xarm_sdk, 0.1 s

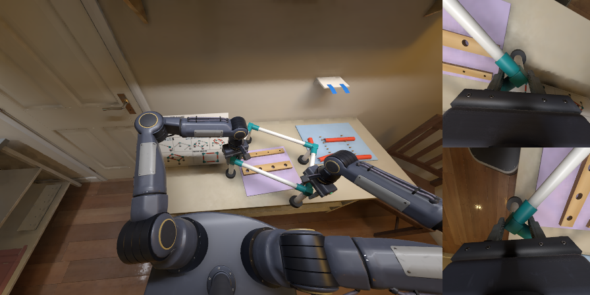R 314 -343 144, -6 2 -100, 91 42 -4, 50. L 431 -11 143, -5 1 -100, -44 90 3, 50. Base. Camera 46 7 781, 58 7 -81, 11 -99 0
right.set_servo_cartesian([313.9, -343.0, 144.2, -177.5, -2.1, 114.5])
right.set_gripper_position(383)
left.set_servo_cartesian([431.1, -11.3, 142.5, 178.1, -2.4, -153.9])
left.set_gripper_position(384)
base.move(0.0, 0.0, 0.0)

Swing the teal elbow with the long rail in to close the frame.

right.set_servo_cartesian([317.9, -344.0, 144.8, -179.7, -0.1, 114.5])
right.set_gripper_position(307)
left.set_servo_cartesian([435.2, -13.8, 144.1, 180.2, -0.4, -153.9])
left.set_gripper_position(307)
base.move(0.0, 0.1, 0.0)
